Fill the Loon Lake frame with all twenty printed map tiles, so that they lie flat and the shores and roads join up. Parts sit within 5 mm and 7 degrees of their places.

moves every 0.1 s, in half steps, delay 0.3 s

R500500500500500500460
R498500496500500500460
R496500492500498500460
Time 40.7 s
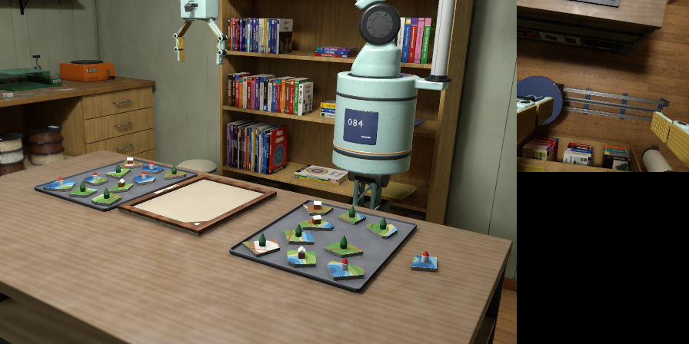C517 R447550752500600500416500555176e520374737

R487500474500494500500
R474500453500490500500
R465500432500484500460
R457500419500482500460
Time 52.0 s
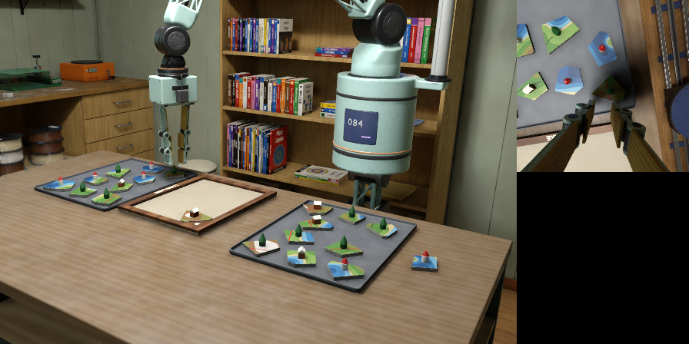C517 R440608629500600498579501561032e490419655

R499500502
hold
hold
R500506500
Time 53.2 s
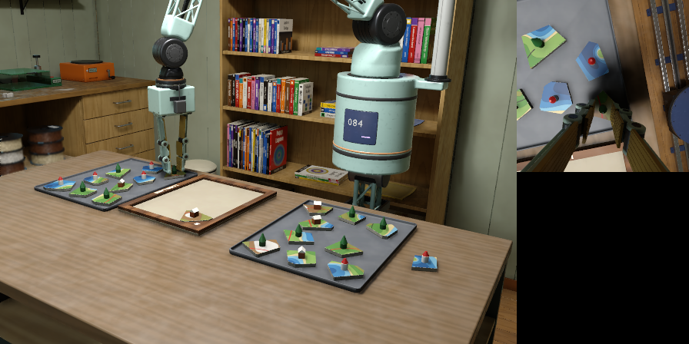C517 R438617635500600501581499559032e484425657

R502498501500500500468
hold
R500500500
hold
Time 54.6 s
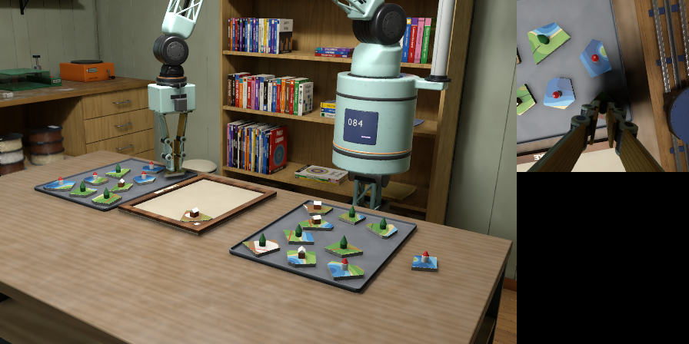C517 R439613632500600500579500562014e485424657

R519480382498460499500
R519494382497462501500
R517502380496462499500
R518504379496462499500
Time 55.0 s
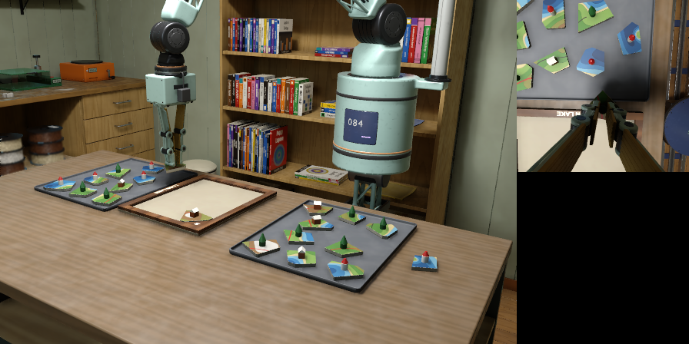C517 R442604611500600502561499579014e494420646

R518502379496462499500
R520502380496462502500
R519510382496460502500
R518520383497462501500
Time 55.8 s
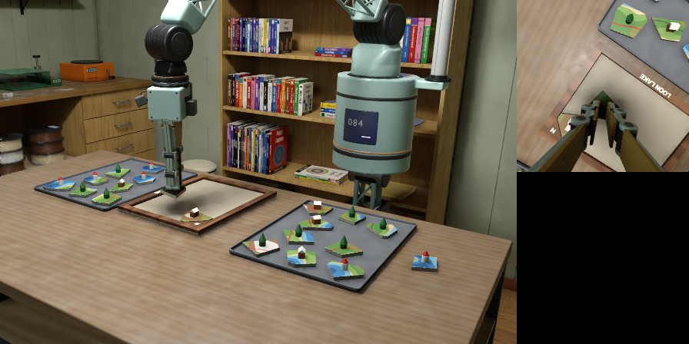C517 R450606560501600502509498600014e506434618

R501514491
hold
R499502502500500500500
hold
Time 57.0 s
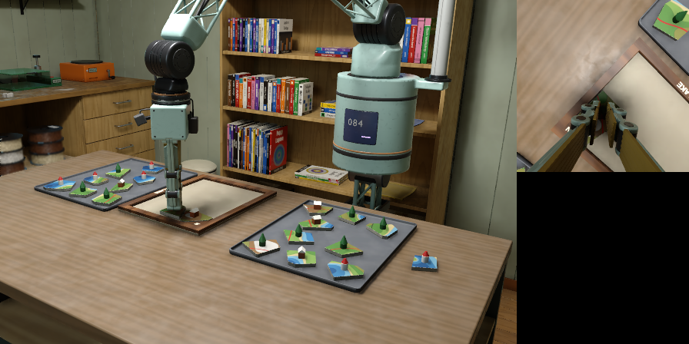C517 R451614550500600500497500600014e507445610

hold
hold
R500502500500500500515
hold
hold
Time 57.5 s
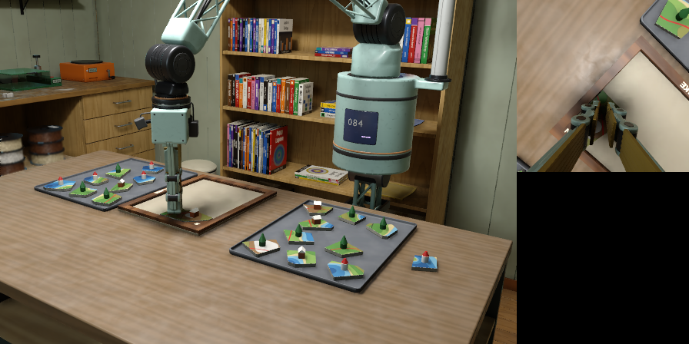C517 R451616549500600500497500600014e507446609

hold
hold
hold
hold
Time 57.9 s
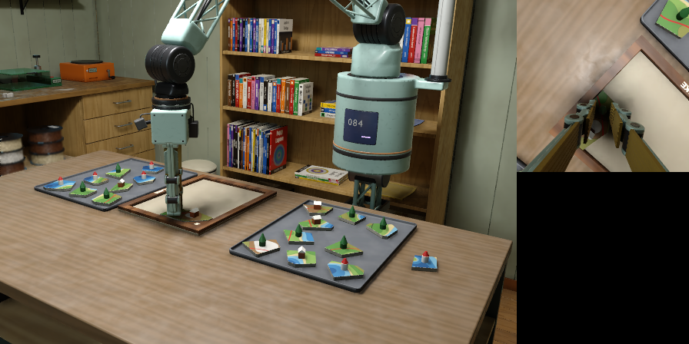C517 R451616549500600500497500600029e507446609

hold
R500488500
R500474500500500500503
R501460498
R506460499
R521470490500506500500
R541482482500512500500
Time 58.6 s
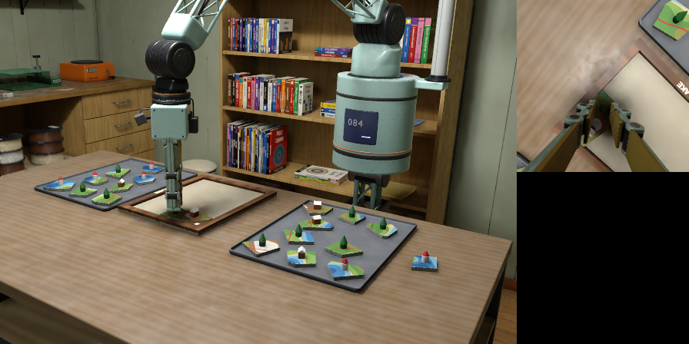C517 R451612549500600500497500600030e507444610

R570496469500518500500
R592500459501522498500
R606498452500526500500
R610498450500528500500
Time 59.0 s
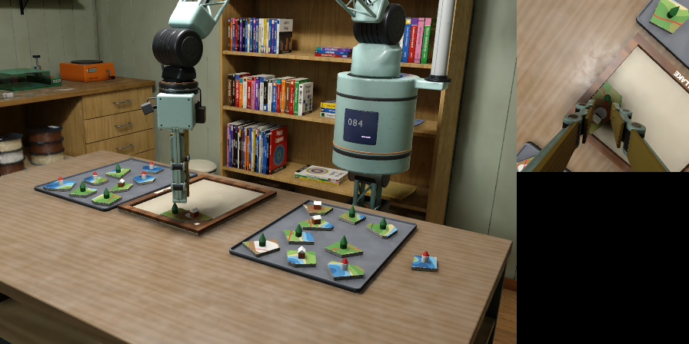C517 R458607547500600500503500600033e511439610

R612500451501528498500
R612502451499528497500
R612502451499528497500
R614498452499528497500
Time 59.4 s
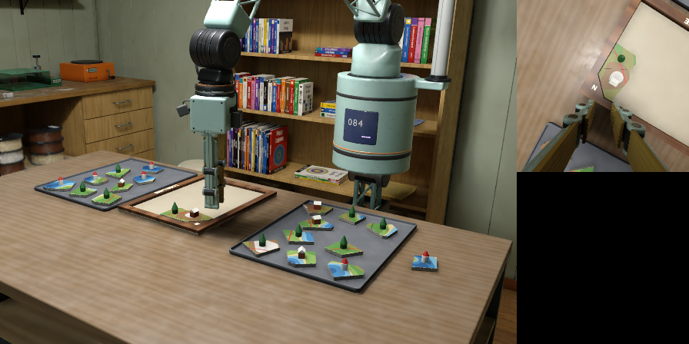C517 R480607537499600500522501597033e524435603

R611500448499528497500
R610500450499528497500
R610498450499528497500
R612500451499528497500
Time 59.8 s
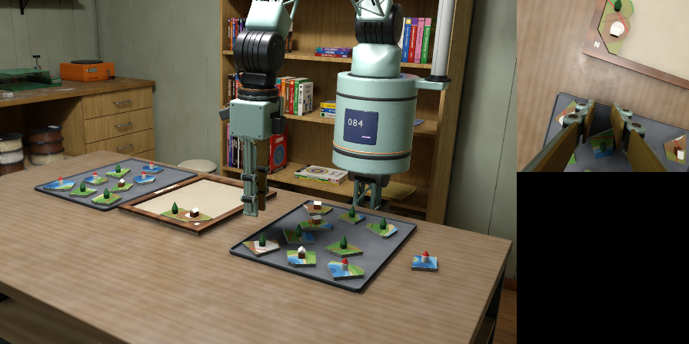C517 R504607526499600500542500591033e539433595

R612502451499528497500
R609504452498526499500
R598506454498524499500
R584506463498520496500
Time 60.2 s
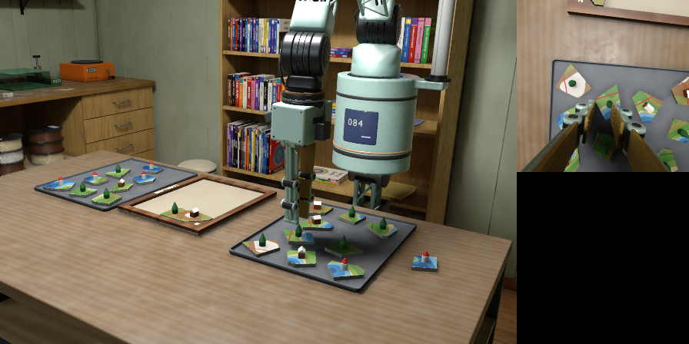C517 R527607516499600501560500580033e554432587

R553508476498514496500
R528506488499508497500
hold
R503502499
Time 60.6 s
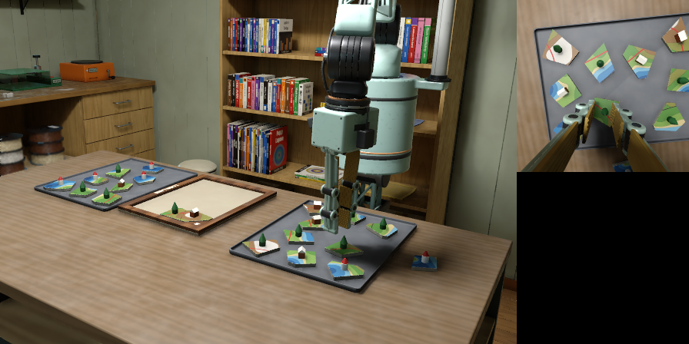C517 R547608507499600500573500568033e568434582

hold
hold
R500506500
R502514501
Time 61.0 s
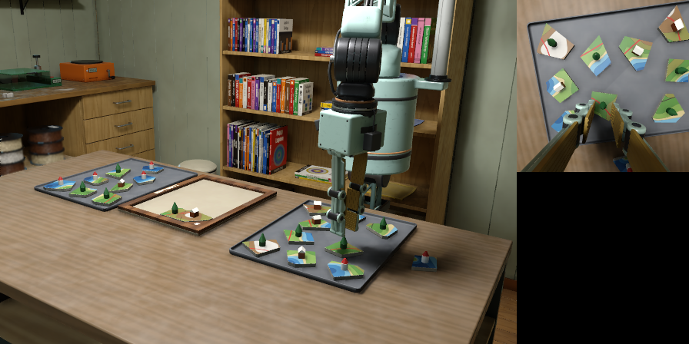C517 R549609506500600500574500567033e570435580

R502530501
R500540500
R500534500
R500522500
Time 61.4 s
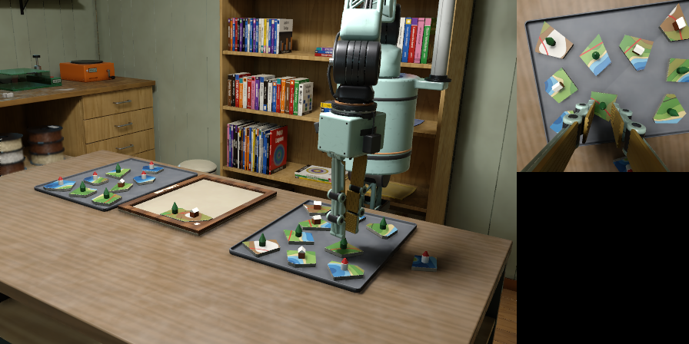C517 R549611506500600500574500567033e570436580

hold
hold
hold
R500500500500500500468
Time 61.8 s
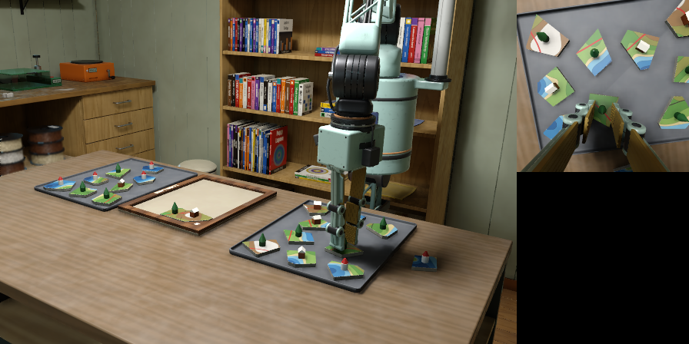C517 R549617506500600500574500567033e569441578

hold
hold
hold
hold
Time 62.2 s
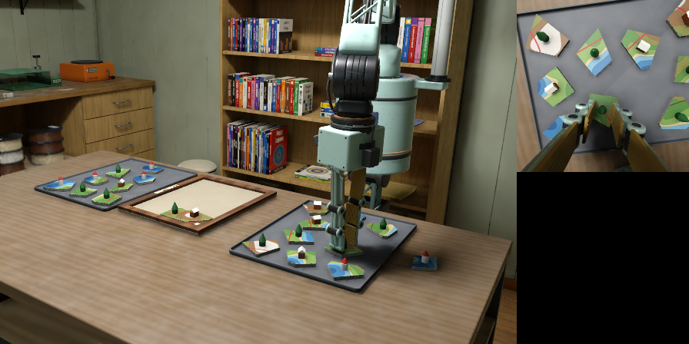C517 R549617506500600500574500567032e569441578

hold
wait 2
R496486502500496500500
R490470508500486500500
R474454516498466499500
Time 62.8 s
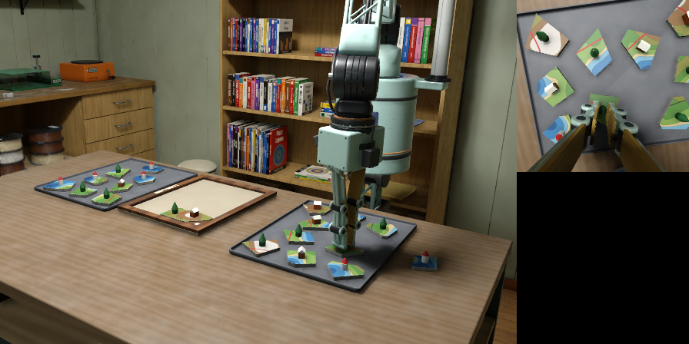C517 R549617506500600500574500567014e569441578

R458448525500448500500
R447454534501436498500
R443464536503430499500
R443482536503426499500
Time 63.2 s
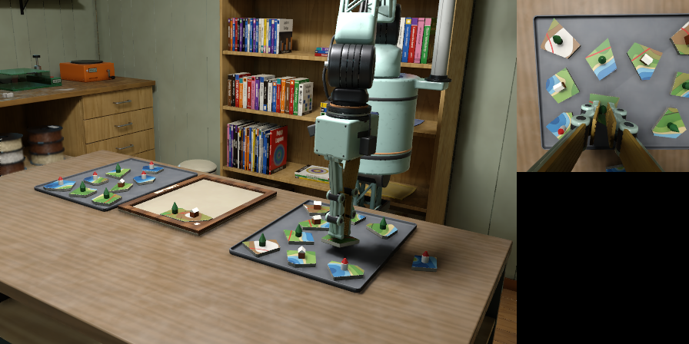C517 R544609509500600499557501582014e566434582

R443492536502426501500
R442498535502426501500
R442500535502426501500
R442500538501426503500
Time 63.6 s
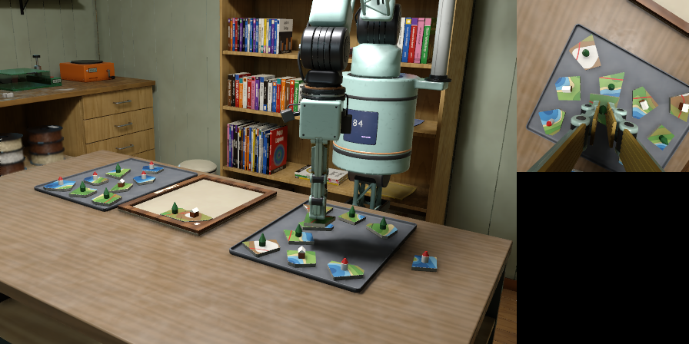C517 R534604516501600499514500599014e560429587

R443500536501426503500
R443498536501426503500
R443500536502426501500
R443502536502426501500
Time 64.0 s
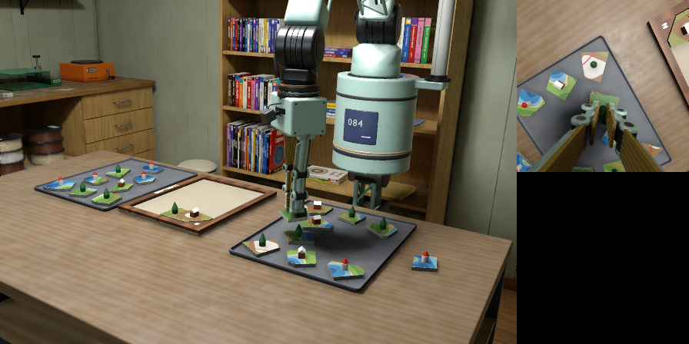C517 R522604524500600499460501592014e552428591

R443500536502426501500
R443500536502428501500
R443500536502428501500
R442500535500426500500
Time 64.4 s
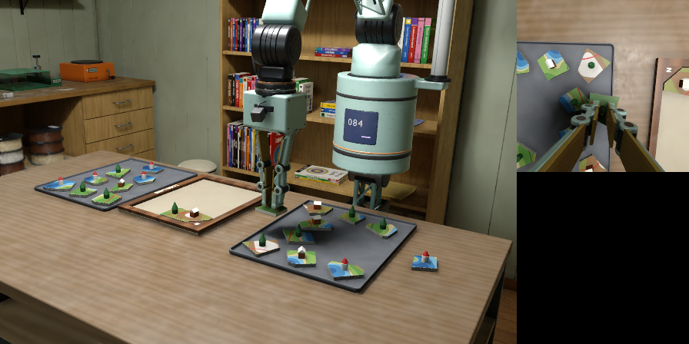C517 R510604531500600499418501557014e544426596

R442500535500426500500
R442500538501426503500
R443500536501426503500
R443504536501426503500
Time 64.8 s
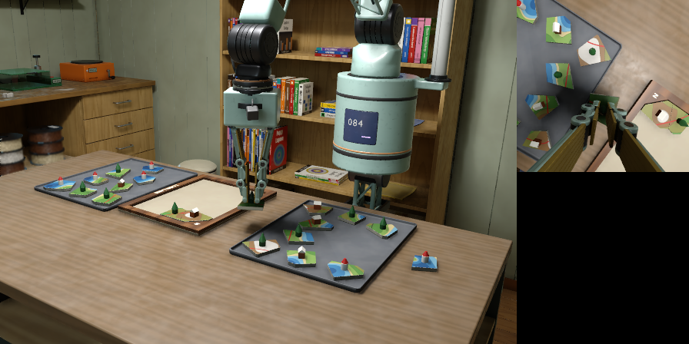C517 R497604539501600500400501507014e536426600

R443512536502426501500
R444522534502428501500
R447530534499432502500
R456534528499444502500
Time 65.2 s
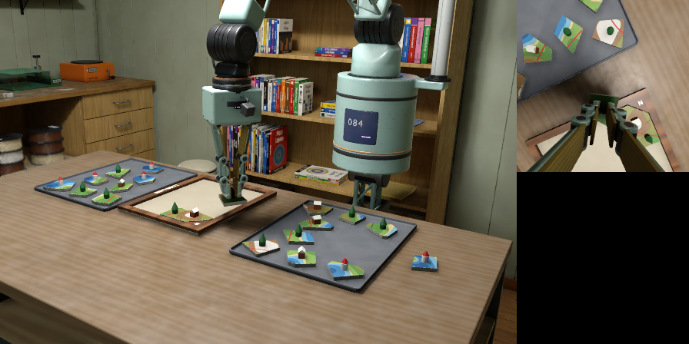C517 R485604547500600500411500454014e528426605

R473528518499464502500
R487520508501484503500
R496508502501494503500
hold
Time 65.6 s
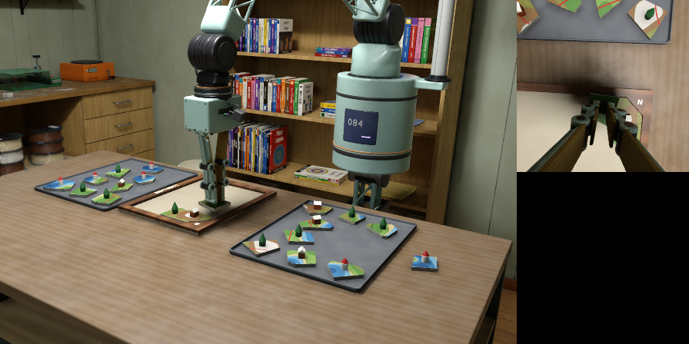C517 R475611553501600500440500420014e519431608

hold
hold
R501504498
R501506498
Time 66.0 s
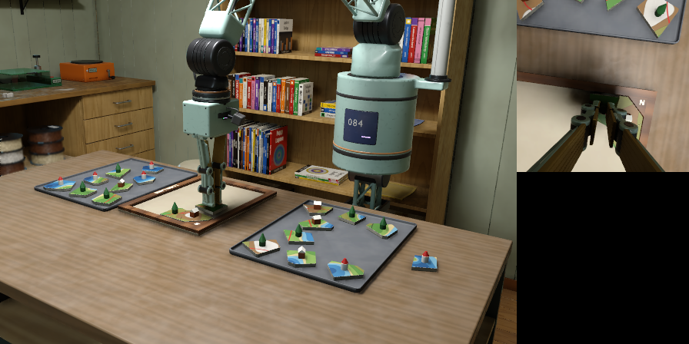C517 R474612554500600500444500417014e518433608

R501512498
R500512500
R498514499
R498512499
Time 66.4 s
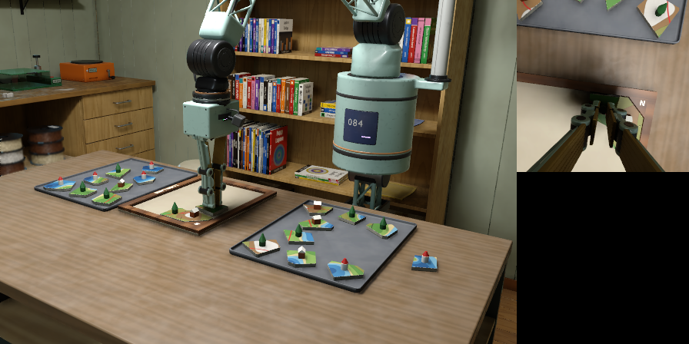C517 R474613553500600500444500417014e518433608

hold
hold
R500502500
hold
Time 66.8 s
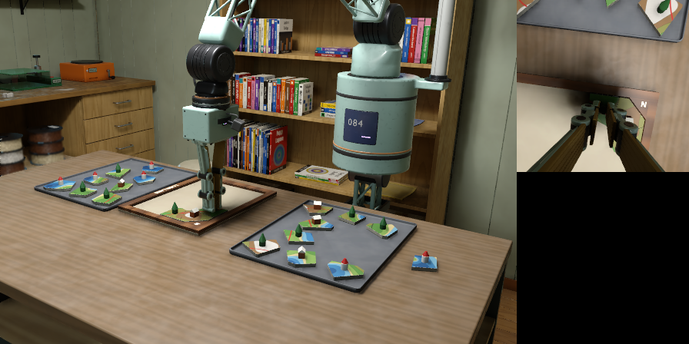C517 R474616553500600500444500417014e517435607

hold
hold
R500502500500500500515
hold
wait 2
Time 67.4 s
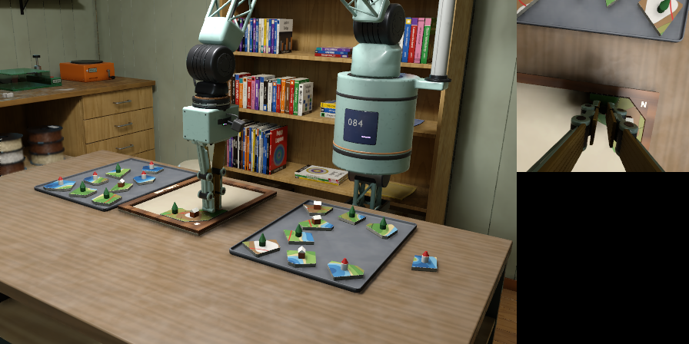C517 R474616553500600500444500417014e517435607

hold
hold
R500486500
R501472498
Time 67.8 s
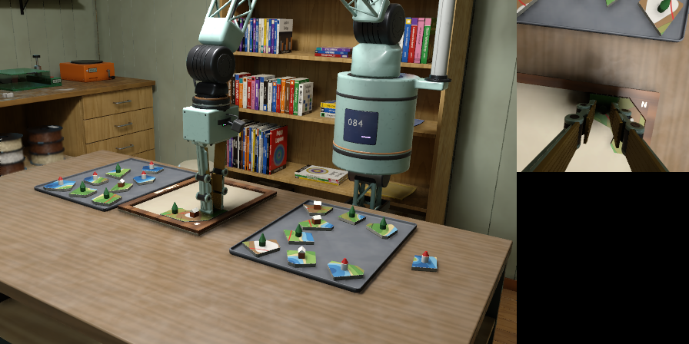C517 R474616553500600500444500417029e517436607

R506460495
R515458486500502500500
R534468465500504500500
R555484446501506498500
R573498426503506499500
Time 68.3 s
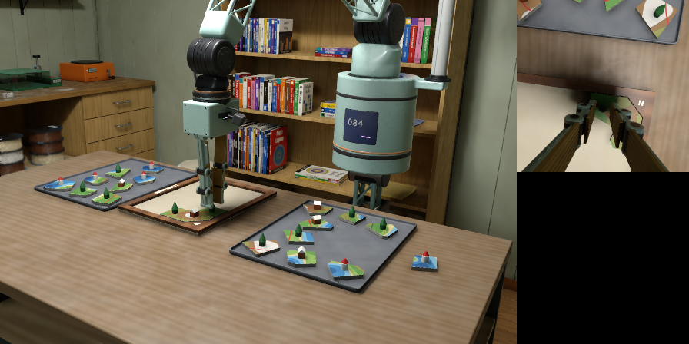C517 R475611553500600499444499417030e519432608

R583498419502508501500
R589498413500508500500
R588502412498508499500
R586502414498508499500
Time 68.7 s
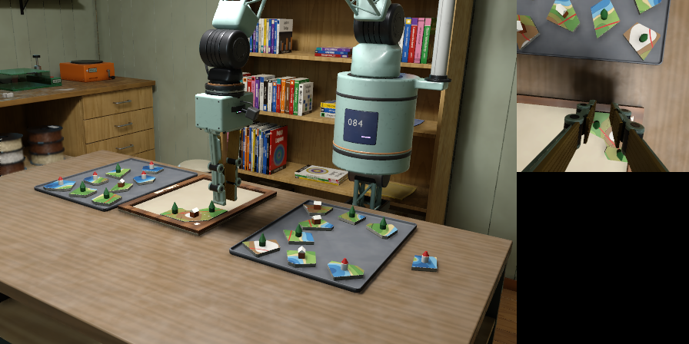C517 R485607542500600500441500419029e527430603

R586500414498508499500
R588500412497508498500
R588502412497508498500
R588500412498508499500
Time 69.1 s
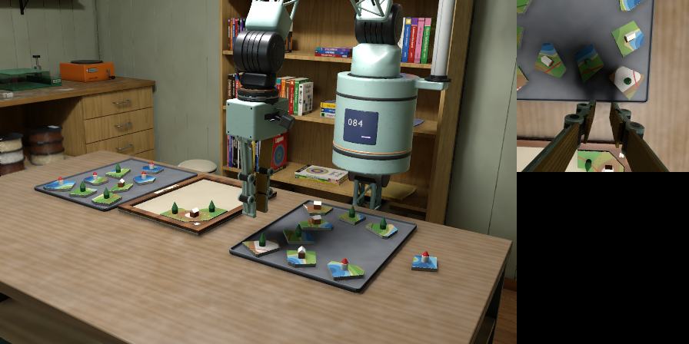C517 R503607524499600501436500423030e541434593

R588500412498508499500
R586504414497508498500
R584506417496508499500
R578506423496508499500
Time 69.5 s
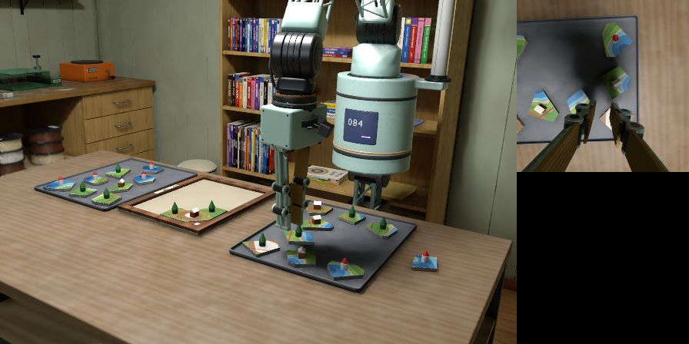C517 R522607505500600501431501427029e554440583

R566508434496506499500
R541506455497504498500
R520506478
hold
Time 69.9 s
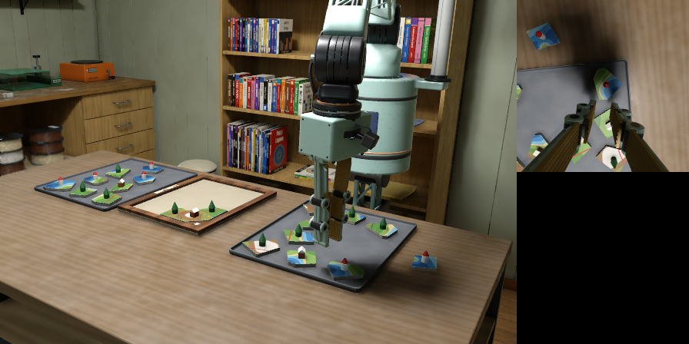C517 R540608488499600501427501432030e566449575

R500502500
hold
R500500500
R500500500
